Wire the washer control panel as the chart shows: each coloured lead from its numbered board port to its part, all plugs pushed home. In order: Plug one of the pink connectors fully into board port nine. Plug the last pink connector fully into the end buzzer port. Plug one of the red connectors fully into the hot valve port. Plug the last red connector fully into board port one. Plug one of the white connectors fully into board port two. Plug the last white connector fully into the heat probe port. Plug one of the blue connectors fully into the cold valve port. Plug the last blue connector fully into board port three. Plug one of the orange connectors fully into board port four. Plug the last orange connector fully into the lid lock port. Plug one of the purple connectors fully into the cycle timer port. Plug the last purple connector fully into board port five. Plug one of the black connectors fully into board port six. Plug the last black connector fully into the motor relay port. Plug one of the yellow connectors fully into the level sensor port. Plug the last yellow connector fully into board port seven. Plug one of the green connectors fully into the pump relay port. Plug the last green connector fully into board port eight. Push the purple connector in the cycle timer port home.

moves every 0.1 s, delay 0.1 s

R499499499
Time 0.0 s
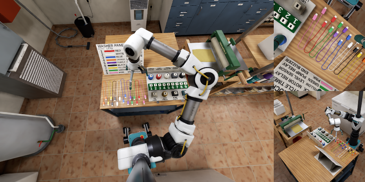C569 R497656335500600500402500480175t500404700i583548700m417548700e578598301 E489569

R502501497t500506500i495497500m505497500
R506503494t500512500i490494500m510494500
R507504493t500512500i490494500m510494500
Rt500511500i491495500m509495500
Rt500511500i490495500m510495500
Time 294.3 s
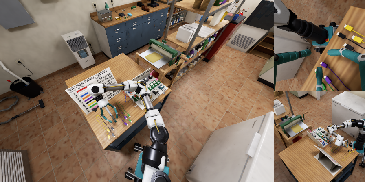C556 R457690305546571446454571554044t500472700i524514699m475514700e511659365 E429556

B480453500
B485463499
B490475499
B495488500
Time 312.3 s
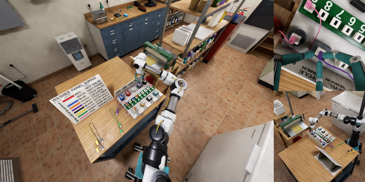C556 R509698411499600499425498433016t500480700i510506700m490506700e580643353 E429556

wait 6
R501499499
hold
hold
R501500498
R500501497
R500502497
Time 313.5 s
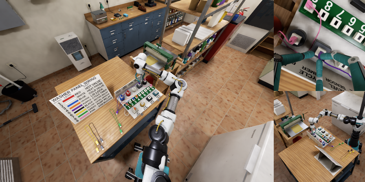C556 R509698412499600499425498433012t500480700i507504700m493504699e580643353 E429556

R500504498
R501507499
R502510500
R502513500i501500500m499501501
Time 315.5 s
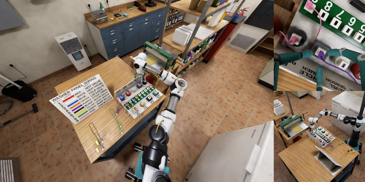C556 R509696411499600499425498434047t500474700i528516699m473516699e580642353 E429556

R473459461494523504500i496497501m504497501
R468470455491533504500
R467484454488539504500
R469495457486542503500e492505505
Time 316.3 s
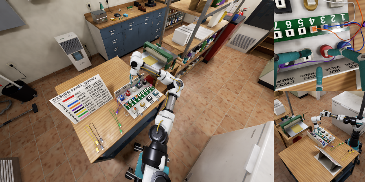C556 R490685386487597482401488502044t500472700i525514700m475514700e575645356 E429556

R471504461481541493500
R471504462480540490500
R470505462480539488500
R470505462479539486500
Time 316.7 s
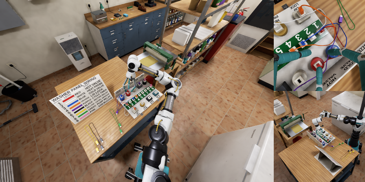C556 R480686373484593468411501546044t500472700i525514700m475514700e572645357 E429556

R471505462479538483500
R471504462480537481500
R471504462480535479500
R470504463481534477500
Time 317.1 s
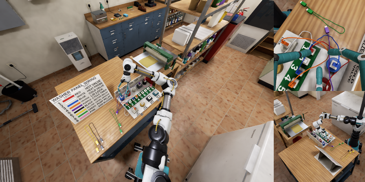C556 R471688361485588454440528574044t500472700i525514700m475514700e565648360 E429556

R471505463481534475500
R471509463482532474500
R471516463483530473500
R473526466486524476500
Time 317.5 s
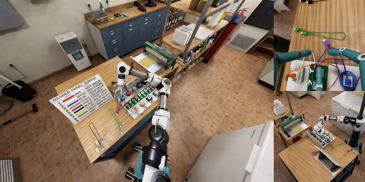C556 R462690349489581442480556581044t500472700i525514700m475514700e556653363 E429556

R478539471490517482500
R483547477494510489500
R489551483
R492549486
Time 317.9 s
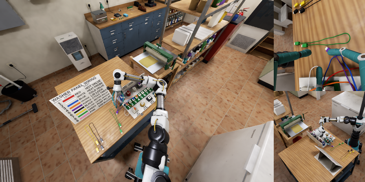C556 R455702339494575435507566575044t500472700i525514700m475514700e549658364 E429556

R494543490
R496532492
R498518495
hold
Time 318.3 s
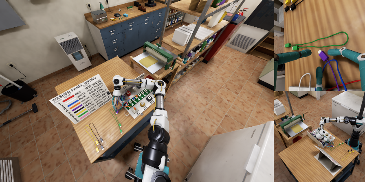C556 R453715336494575434508566575044t500472700i525514700m475514700e548660364 E429556

hold
hold
hold
R501501498500502500500t500506500i495498500m505497500
R501504496500504500500
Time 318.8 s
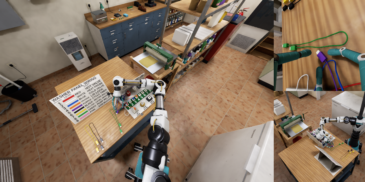C556 R453717336493575435508566575044t500472700i525514700m475514700e548661364 E429556

R502508494500505500500t500506500i495497500m505497500
R502510494501505500500t500506500i495497500m505497500
R501510495501504500500t500506500i495497500m505497500
R501510496t500506500i495497500m505497500
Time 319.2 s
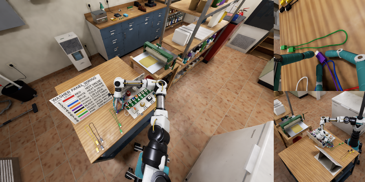C556 R453719335490575435512566575027t500481700i518511700m482510700e550660364 E429556

R501507498t500506500i495497500m505497500
Rt500506500i495497500m505498500
Rt500506500i495499500m505499500
Rt500506500i500502500m501502500
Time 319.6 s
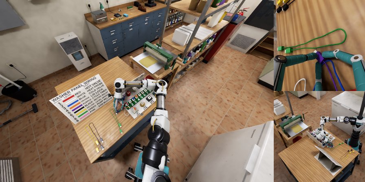C556 R453721335489576436513565575014t500489700i513505699m487505700e551659364 E429556

Rt500506500
Rt500504498i493499498m507499498
Rt500507497i488496497m512496497
hold
R501501499t500508497i488495496m512495496
R501501499500500500500t500509496i487495495m513495495
Rt500510496i485494495m515494495
Rt500511496i484493494m516493494
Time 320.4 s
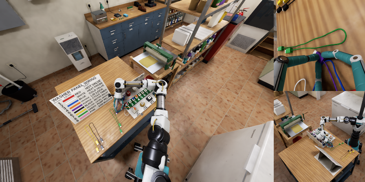C556 R453722335489575435513566574008t500494698i512504699m488504699e551659364 E429556

Rt500511496i483493493m518493493
Rt500512496i481492493m519492493
Ri480491492m520491492
Rt500513496i479491492m521491492
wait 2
R501491498
R502479500501499501500
R506460506502494508500
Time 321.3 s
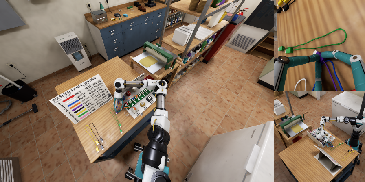C556 R453721335489575435513566574006t500497698i512504699m488504699e551659364 E429556

R512444513504487515500
R519433521506480523500
R523427526508475529500
R525424529509472532500
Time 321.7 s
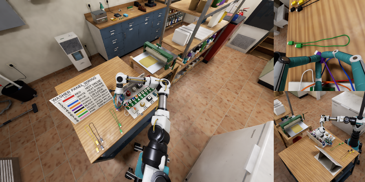C556 R456704339485576437492563577006t500498698i512504699m488504700e556655363 E429556

R526422530511470533500
R527422530512470532500
R527423530513470532500
R529429529514469531500
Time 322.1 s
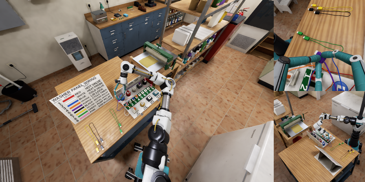C556 R464680350477577440448543574006t500498698i512504699m488504700e563649361 E429556

R530436528515469531500
R532447526516468531500e505501499
R533458523517469530500e509500497
R535470520518468530500
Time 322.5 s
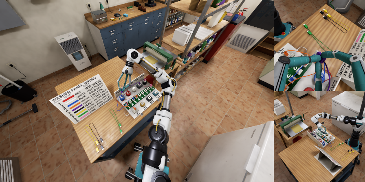C556 R472661359470577444416508554006t500498698i512504699m488504700e565647360 E429556

R537481518519469529500
R539492516520468528500
R541501515521469527500
R541508513523468527500
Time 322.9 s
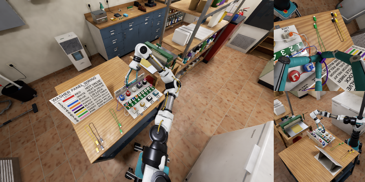C556 R483655366464577448407471521006t500498698i512504699m488504700e572646357 E429556

R542513512523468526500
R542519512524468525500
R542527513524469524500e538510476
R539540514522472521500e537514475
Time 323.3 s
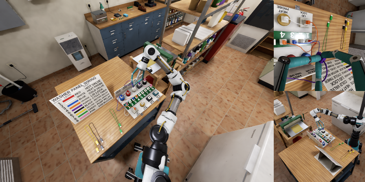C556 R496660371458578454419445480006t500498698i512504699m488504700e585645350 E429556

R536554514519476517500e533517476
R528564514514483512500
R520570512509490507500
R514571511
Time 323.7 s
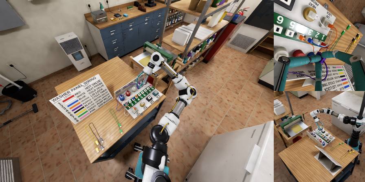C556 R506677376454578458439438451006t500498698i512504699m488504700e597649342 E429556

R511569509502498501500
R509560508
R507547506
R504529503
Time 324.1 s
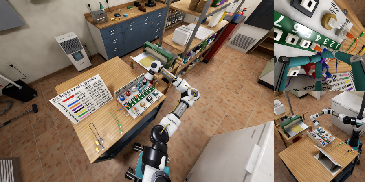C556 R509698380454578458442438448006t500498698i512504699m488504700e601651338 E429556

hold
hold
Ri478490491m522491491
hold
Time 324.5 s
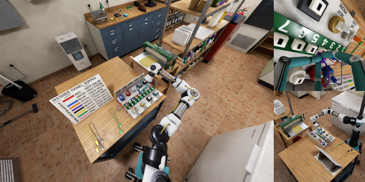C556 R510704381454579459441438448004t500499697i512504699m488503700e602652338 E429556

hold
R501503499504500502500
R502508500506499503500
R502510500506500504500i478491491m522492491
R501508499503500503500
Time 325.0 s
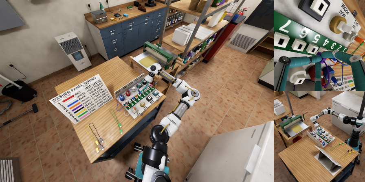C556 R510705381453579461442439446004t500499697i512504699m488503699e603652337 E429556

R500505499
R500504498500500501500e499506501
R500503498499500502500m523493491
R500503499
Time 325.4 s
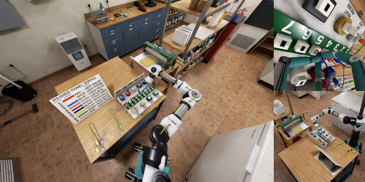C556 R510707381451579463444439444004t500499697i512504699m488503699e604653336 E429556

R500502499
hold
hold
Rt500493503i478491491
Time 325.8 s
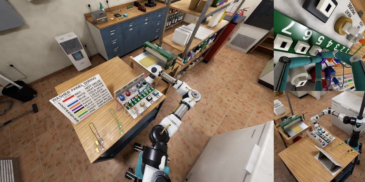C556 R510708381450578462445437445004t500500697i512505699m489504700e604654336 E429556

Rt500490503i486495495m514495495
Rt500489503
Rt500492503m514497496
Rt500502500m514498496
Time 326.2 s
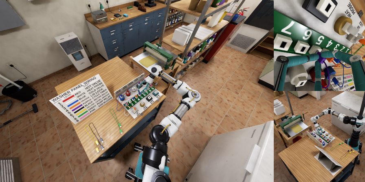C556 R510708381450578462445437445010t500491699i512504699m488503699e604654336 E429556

Rt500506499
hold
hold
hold
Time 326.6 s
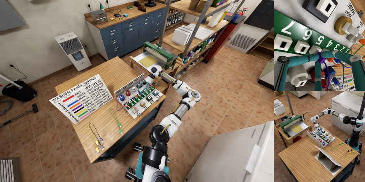C556 R510708381450578462445437445008t500494700i512504699m488503699e604654336 E429556

R499501497t500503498
R498501497t500505497
Rt500505497
Rt500504498
Rt500502499
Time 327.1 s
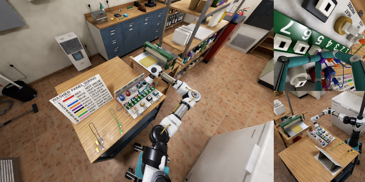C556 R509708381450578462445437445006t500497697i512504699m488504700e604654336 E429556

Rt500500501
hold
hold
R500501498t500497501i477490489m522491490
Rt500496502i475489489m523491490
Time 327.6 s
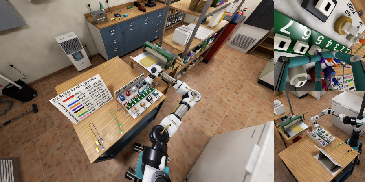C556 R509708381450578462445437445006t500497698i512505699m488504700e604654336 E429556

Rt500495502i476490490
Rt500498502i477492491m523495491
Rt500501500i477493491
Rt500505498
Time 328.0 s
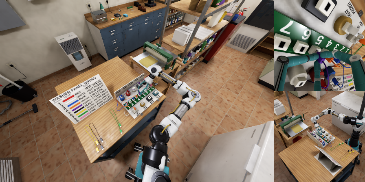C556 R509708381450578462445437445008t500492700i511502698m488501699e604654336 E429556

hold
hold
hold
R501501499
hold
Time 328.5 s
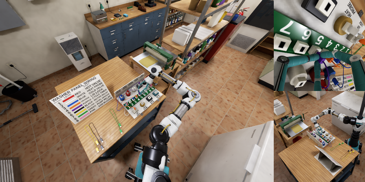C556 R509708381450578462445437445007t500493699i511502698m488501699e604654336 E429556

R502503499
R501504498
R501505498
R500506498
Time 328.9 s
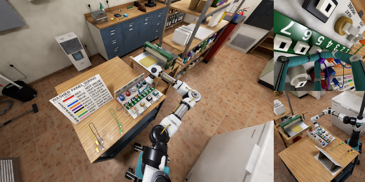C556 R510709381450578462445437445007t500494699i511503698m488502699e604654336 E429556

hold
hold
hold
hold
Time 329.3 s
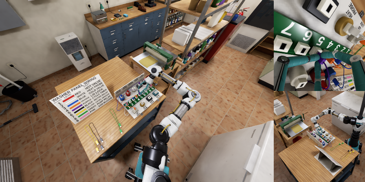C556 R510709381449578462445437445007t500494699i511504698m488502699e604654336 E429556

R500501498
R500499498
R500498498
hold
hold
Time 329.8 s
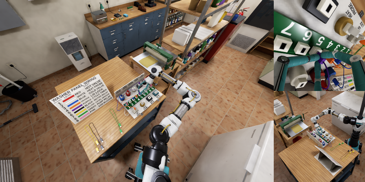C556 R510709381450578462445437445007t500494699i511503698m488502699e604654336 E429556

hold
Rt500486500i512507500m490506500
Rt500488499i513508499m486508500
Rt500488498i512507498m486508499
Rt500492500i506504500m493505500
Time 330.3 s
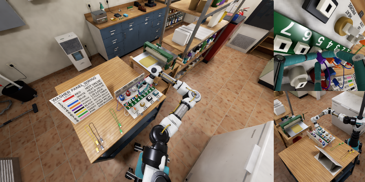C556 R510709381450578462445437445024t500484699i518507698m482506698e604654336 E429556

Rt500497502i498501502m504501501
Rt500500502i495500502m507500501
Ri494499502m507499501
Rt500502500
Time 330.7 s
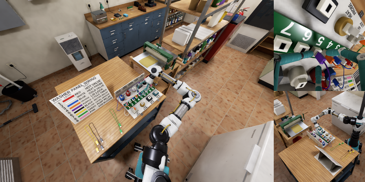C556 R510709381450578462445437445033t500478699i521511699m479510699e604654335 E429556

hold
hold
R500499499
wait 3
R500494499503500496500
R500490499506500492500
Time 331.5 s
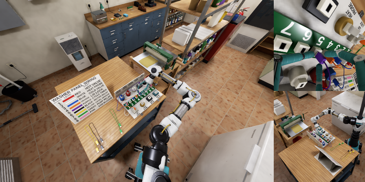C556 R510709381450578462445437445027t500480699i517510700m482510699e604654335 E429556

R499486498510500486500
R497485496513500481500
R494485493518501473500
R491486491523502468500e478479519
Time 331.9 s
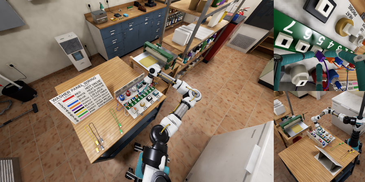C556 R510707381460586469438450440027t500480699i517510700m482510699e603650336 E429556

R490487491524502468500
R491489492521502473500
R495492495514501483500
hold
